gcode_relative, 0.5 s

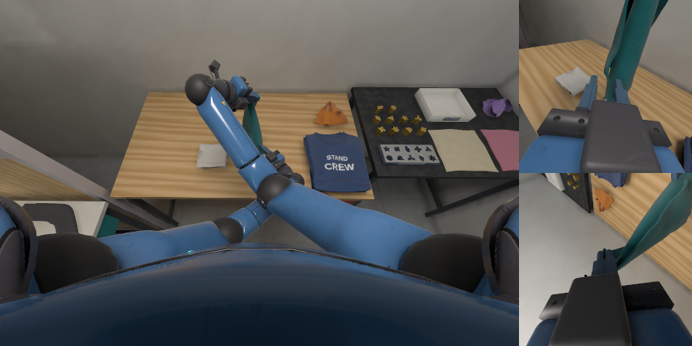R 629 19 1257, 56 -58 -60, -18 62 -76, 3. L 568 10 1031, 77 62 -17, 62 -78 0, 30. Base. Head 0 63. Camera 94 0 1742, 46 0 -89, 0 -100 0

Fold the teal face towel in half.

T1 G91 G1 X0.0 Y0.0 Z0.0 A0.0 B0.0 C0.0 S0.0
T2 G91 G1 X0.9 Y8.5 Z1.6
